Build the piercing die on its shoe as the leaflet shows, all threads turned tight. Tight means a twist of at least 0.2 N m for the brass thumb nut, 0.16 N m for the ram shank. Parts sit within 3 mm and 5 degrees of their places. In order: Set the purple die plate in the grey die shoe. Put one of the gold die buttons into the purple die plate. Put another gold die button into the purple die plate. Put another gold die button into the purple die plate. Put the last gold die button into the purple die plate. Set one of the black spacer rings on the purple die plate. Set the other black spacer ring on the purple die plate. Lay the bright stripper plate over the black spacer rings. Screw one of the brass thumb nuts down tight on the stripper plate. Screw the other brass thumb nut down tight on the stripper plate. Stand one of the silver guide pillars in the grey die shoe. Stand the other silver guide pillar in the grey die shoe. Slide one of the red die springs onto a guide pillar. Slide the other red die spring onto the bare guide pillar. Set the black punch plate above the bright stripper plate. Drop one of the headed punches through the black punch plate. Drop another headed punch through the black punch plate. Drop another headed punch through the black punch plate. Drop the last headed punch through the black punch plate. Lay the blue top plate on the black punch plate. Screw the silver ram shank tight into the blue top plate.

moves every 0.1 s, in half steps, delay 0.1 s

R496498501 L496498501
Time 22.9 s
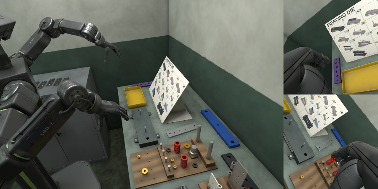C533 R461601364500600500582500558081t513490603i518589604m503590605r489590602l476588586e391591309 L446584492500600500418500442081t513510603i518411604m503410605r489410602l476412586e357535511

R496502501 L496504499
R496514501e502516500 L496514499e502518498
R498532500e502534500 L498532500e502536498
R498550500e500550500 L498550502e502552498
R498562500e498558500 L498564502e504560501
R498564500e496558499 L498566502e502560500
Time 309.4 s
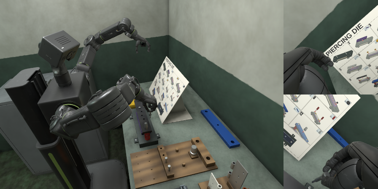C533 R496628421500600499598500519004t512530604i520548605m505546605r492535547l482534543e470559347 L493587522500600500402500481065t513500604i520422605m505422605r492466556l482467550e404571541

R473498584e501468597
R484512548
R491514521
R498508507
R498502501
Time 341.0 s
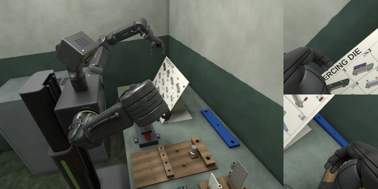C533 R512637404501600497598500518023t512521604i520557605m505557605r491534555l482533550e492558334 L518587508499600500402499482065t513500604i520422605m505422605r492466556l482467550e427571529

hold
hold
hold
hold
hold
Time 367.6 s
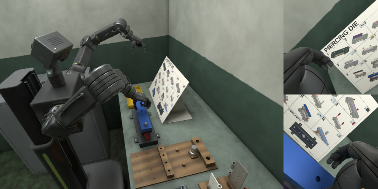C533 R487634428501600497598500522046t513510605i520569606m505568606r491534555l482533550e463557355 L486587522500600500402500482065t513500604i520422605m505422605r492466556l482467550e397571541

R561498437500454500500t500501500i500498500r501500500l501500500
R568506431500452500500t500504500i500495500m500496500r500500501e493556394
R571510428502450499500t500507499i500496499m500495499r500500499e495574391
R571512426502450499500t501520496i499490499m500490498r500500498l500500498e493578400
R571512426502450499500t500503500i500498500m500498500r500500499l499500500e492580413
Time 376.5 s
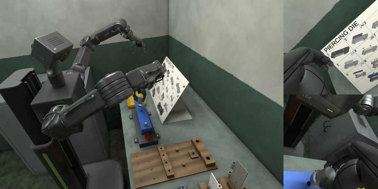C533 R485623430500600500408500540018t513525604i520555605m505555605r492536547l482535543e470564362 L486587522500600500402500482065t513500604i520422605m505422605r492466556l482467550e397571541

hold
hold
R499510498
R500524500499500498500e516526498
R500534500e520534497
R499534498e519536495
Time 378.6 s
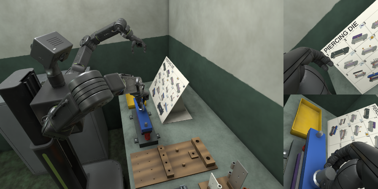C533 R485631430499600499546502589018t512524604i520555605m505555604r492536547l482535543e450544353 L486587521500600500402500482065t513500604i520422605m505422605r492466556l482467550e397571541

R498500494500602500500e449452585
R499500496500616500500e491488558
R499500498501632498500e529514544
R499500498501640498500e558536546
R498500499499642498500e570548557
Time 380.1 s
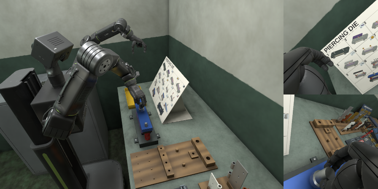C533 R485630430499600501563502422018t513524605i520555605m506555605r492536547l482535543e452546386 L486587521500600500402500482065t513500604i520422605m505422605r492466556l482467550e397571541

R498494499498412499500t501503500i500498500m500499500
R497498497498374499500t500499500i500501500m500501500e505488413
R497502497499362498500t499499500m500502500e539520377
R498510499500360500500t498498500i500502500m500502500
R499514498502360499500t499498500i500502500m500503500
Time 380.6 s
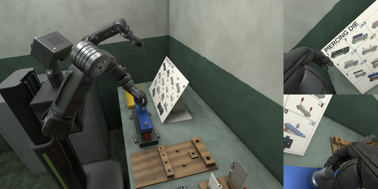C533 R485630430500600500595500469022t514523605i520557606m506556605r492536547l482535543e452544374 L486587522500600500402500482065t513500604i520422605m505422605r492466556l482467550e397571541

R498514499502360499500t499493500i500507500m500507500r500500501l500500501e533554366
R497514497502360499500t500490500i500509500m500509500r500499504l500498504e526560377
R497512497502364499500i500507500r500499503l500499503e525572389
R499512498502368499500r500499505l501498504e538598398
R502512499502370499500r500500503l500500502e554636410
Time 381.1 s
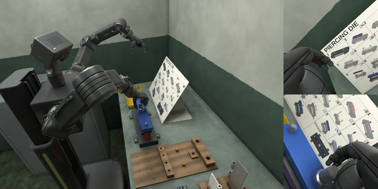C533 R484633430499600499577501564040t513514605i520566606m506566605r492535550l482534546e460555348 L486587521500600500402500482065t513500604i520422605m505422605r492466556l482467550e397571541

R503512497502372499500e558650434
R503514495502370501500r500500502l500500501
R501514496503366503500l500500501
R499514498503360503500
R498512501503358503500t500501500i500499500m500499500r500499501l501499502e547572566
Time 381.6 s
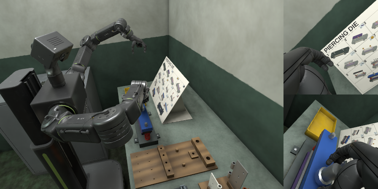C533 R485636429501600498486502599043t513511605i520567606m506567605r492534554l482534548e472586337 L486587521500600500402500482065t513500604i520422605m505422605r492466556l482467550e397571541

R498508501502360501500t500505500i500495500m500495500r500499501e543544588
R496504501502366501500e532500599
R496500501502386501500t500505500i500494500m500495500e517458599
R496500501500426500500t499506500i500494500m500495500
Ri500494500m500495500
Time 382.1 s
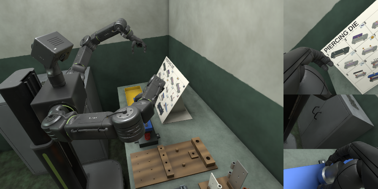C533 R485638430500600501412499548032t513517605i520561606m506561605r492534555l482532550e478587355 L486587521500600500402500482065t513500604i520422605m505422605r492466556l482467550e397571541

Rt500506500i500494500m500495500
Rt500501500i499498500m500495500
Rt500508498i499496499m500497499
R499500496500502500500t501515496i499492498m499494498r500500498l500500498
R501500496500536500500t501521494i499489497m499492496e491486474
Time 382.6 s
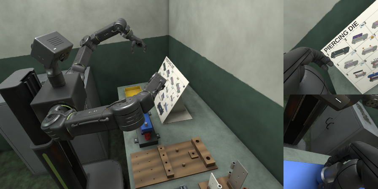C533 R485637430500600500408500540026t513519605i520557606m505558606r492534555l482532550e478585356 L486587522500600500402500482065t513500604i520422605m505422605r492466556l482467550e397571541

R499498496500580500500m499491496r500500497l501500498
R499498496499618498500t502520494i498488496m500490496l501500498e467462418
R499498496500634500500r500500498e456448415
R499498498502640499500r500500498l500500498
R499498498502640499500e441408458
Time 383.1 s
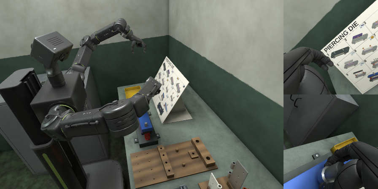C533 R485638430500600498459502591025t512520605i521557605m505558605r492533552l483533547e472577343 L486587521500600500402500482065t513500604i520422605m505422605r492466556l482467550e397571541

R499498498504626499500i498488497r500500498l500500498
R498498499504604501500
R498498499504586499500r500500498l500501498
R499498496502576499500e417368604
R499498496500568500500e429400594
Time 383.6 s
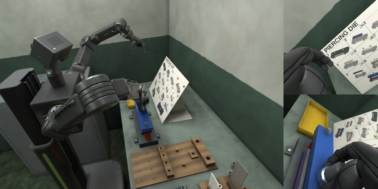C533 R485638430500600500533500595025t512520605i521557606m506558605r492533549l482533544e458552350 L486587521500600500402500482065t513500604i520422605m505422605r492466556l482467550e397571541

R496498495498562501500r500501499l500501499e453444563
R497498497501556502500e486484523
R499498496500554500500e511510495
R499498498502556499500e528526482
R499498498501574498500t504520495r499501499l500501499e544542486
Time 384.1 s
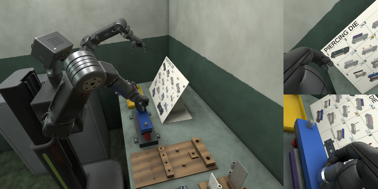C533 R485638430499600499568501574025t512520605i521557606m506558605r492534548l482534543e454547356 L486587521500600500402500482065t513500604i520422605m505422605r492466556l482467550e397571541

R499498498502602499500e546538516
R499498498500626500500
R499498498500638500500
R498498499499640498500
R498498499499640498500
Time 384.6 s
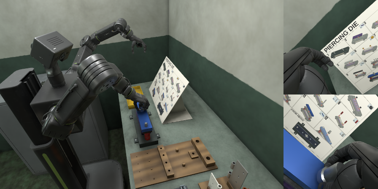C533 R485638430499600500600501499025t513519605i521556606m505557605r491535547l482535542e459550368 L486587522500600500402500482065t513500604i520422605m505422605r492466556l482467550e397571541

R498500499499640498500e484500623
R498500499500638500500t503519495i498490498m500492498r500501500
R498498499500578500500t501509498i499496499m500497499e484500569
R498498499500492500500t500499500i500501500m500500499r500499500
R499498498500414500500m500500499r500499500
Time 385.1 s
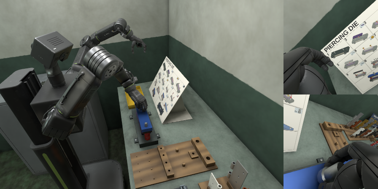C533 R485638430500600500575500434027t512519605i520557606m505558605r491535547l482535542e457550384 L486587522500600500402500482065t513500604i520422605m505422605r492466556l482467550e397571541

R497500497500374500500t501498500i500501500m500501500e523506394
R497498497500362500500t500498500i500502500m500502500e536526368
R498500499500358500500t500497500i500504500m500504500
R498500499502358499500t500495499i500508499m500507500r500499502l501498502
R498498499502358499500t500497499i500506499m500505500r500499505l500498504e511544368
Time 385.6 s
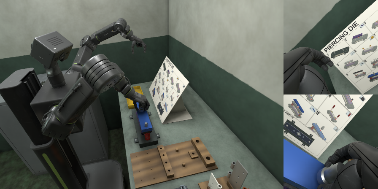C533 R485638430500600499597501523035t513514605i520562606m506563605r491534547l482535543e462554360 L486587521500600500402500482065t513500604i520422605m505422605r492466556l482467550e397571541

R497498497502362499500t500499500r500499504e512558378
R497498497500368500500i499500500l500499505e510560402
R499498498502374499500r500501503e522582415
R502498499504378501500r500501503l501500503e537618425
R504498499504378501500
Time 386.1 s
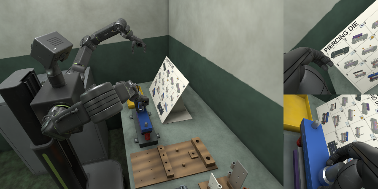C533 R485638430500600498539502592040t513513605i520565605m506565605r492534553l482533549e465567340 L486587521500600500402500482065t513500604i520422605m505422605r492466556l482467550e397571541

R503498497502372501500r500500502
R501498496502364501500
R498498499503360503500e548590545
R496498501503358503500t500504499i500497500m500497500e546560575
R496498501503364503500t500506499i500495500m500495500e538526593
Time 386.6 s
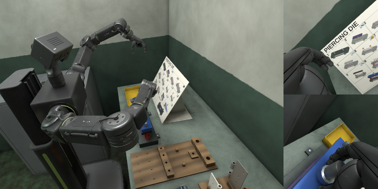C533 R485638429501600499448501586038t513514605i519564605m505565605r492534555l482533550e475589342 L486587521500600500402500482065t513500604i520422605m505422605r492466556l482467550e397571541

R496498501502372501500t500505500e527482605
R498498501501406502500t500504500i500495500m500496500e511458586
R498498501500446500500t500503500i500496500m500496500
Rt500499500i501500500m500496500
Ri500501500m500495500
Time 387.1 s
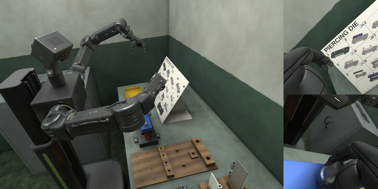C533 R485638430500600500408500540029t513518605i520559605m505558605r492534555l482533550e478585356 L486587522500600500402500482065t513500604i520422605m505422605r492466556l482467550e397571541

Rt500503500i500498500m500499500
Rt500510498i499494499m500497498r500500499l500500499
R499500496500516500500m500497498r500500497l500500498
R499500496500558500500t500510498m500495498e488488456
R499498496500600500500t500511498i499494499l501500498
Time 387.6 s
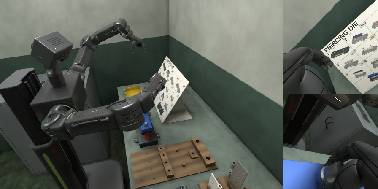C533 R485638430500600500412500548027t512519604i520558605m506558605r492534553l482533548e478585354 L486587522500600500402500482065t513500604i520422605m505422605r492466556l482467550e397571541

R499498496499628498500t501512497m499494498r500500498l501501498e459454414
R499498498500638500500t502514497i499493498m499493498r500500498
R499498498502642499500t503515496i499491498m500492498r500500498l500500498
R498498499504634499500t503516496r500500498l500500498
R498498499504614499500i499491498r500500498
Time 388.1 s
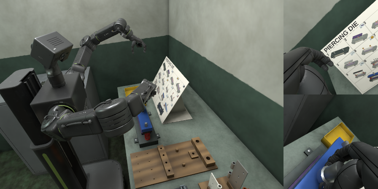C533 R485638430500600498488502599025t513520604i520558605m505558605r492534550l482534545e468571341 L486587521500600500402500482065t513500604i520422605m505422605r492466556l482467550e397571541

R496498499504592499500r500501498l500500498
R498498499502580499500r500501498l500501498
R498498499500572500500e426386599
R498498499500564500500e443424580
R498500499500558500500e476468540
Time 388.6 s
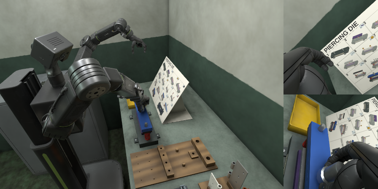C533 R485638430500600500546500589025t512520604i520558605m506558605r492535548l482535543e453547355 L486587522500600500402500482065t513500604i520422605m505422605r492466556l482467550e397571541

R498500499500554500500t504517495r500501499e502500508
R498500499500554500500e522520488
R499498498502562499500e534534482
R498500501500588500500e551548496
R500498500499614498500e550540532
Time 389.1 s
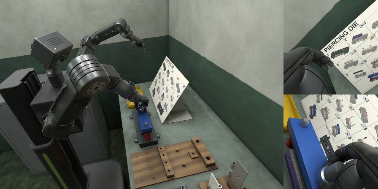C533 R485638430499600500579501562025t512520604i520558605m506558605r492536547l482535543e456549355 L486587521500600500402500482065t513500604i520422605m505422605r492466556l482467550e397571541

R498498501499634498500
R498498501499640498500
R498500501499642498500e492488629
R498500499498642501500e481488632
R498498499498642501500e470490633
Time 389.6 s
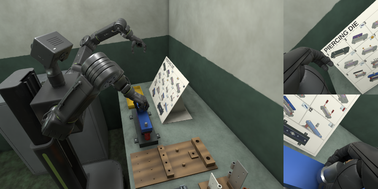C533 R485638430500600501595500470025t512519604i520557605m506557605r492536547l482535543e459550374 L486587521500600500402500482065t513500604i520422605m505422605r492466556l482467550e397571541

R498498501498616501500t503512498i499495499m499496499
R498498501498536499500t501503500i500499500m500499500
R498500499500450500500t500499500i500501500m500501500
R497500497500390500500t501499500i500501500m501501500
R495500497501366502500t500499500i500502500m500502500e534520376
